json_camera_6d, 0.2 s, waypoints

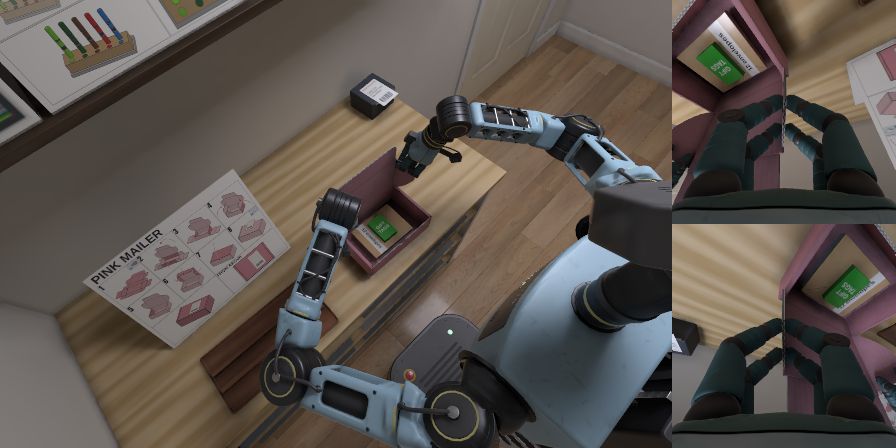R 187 -156 942, -27 30 91, -31 87 -38, 0, tips 19 -7 131, 19 7 131, -19 7 130, -19 -7 130. L 5 -8 885, -1 9 100, -98 18 -3, 0, tips 18 7 130, 19 -7 130, -19 -8 131, -19 6 130. Base. Camera 1774, -8 -45 -89
{"right": {"position": [0.187, -0.156, 0.942], "rotation": [0.911, 0.387, 0.142, -0.311, 0.870, -0.382], "gripper": 0.000, "thumb": [0.019, -0.007, 0.131], "index": [0.019, 0.007, 0.131], "middle": [-0.019, 0.007, 0.130], "ring": [-0.019, -0.007, 0.130]}, "left": {"position": [0.005, -0.008, 0.885], "rotation": [0.180, 0.980, -0.089, -0.984, 0.178, -0.028], "gripper": 0.000, "thumb": [0.018, 0.007, 0.130], "index": [0.019, -0.007, 0.130], "middle": [-0.019, -0.008, 0.131], "ring": [-0.019, 0.006, 0.130]}, "base": [0.000, 0.000, 0.000]}

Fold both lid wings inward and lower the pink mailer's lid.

{"right": {"position": [0.187, -0.142, 0.938], "rotation": [0.763, 0.641, 0.088, -0.592, 0.747, -0.303], "gripper": 0.000, "thumb": [0.019, 0.006, 0.125], "index": [0.019, -0.012, 0.121], "middle": [-0.019, -0.012, 0.121], "ring": [-0.019, 0.009, 0.122]}, "left": {"position": [0.020, -0.006, 0.885], "rotation": [0.453, 0.892, -0.004, -0.880, 0.446, -0.164], "gripper": 0.000, "thumb": [0.018, -0.004, 0.125], "index": [0.019, 0.010, 0.121], "middle": [-0.019, 0.011, 0.121], "ring": [-0.019, -0.010, 0.122]}, "base": [0.000, 0.000, 0.000]}
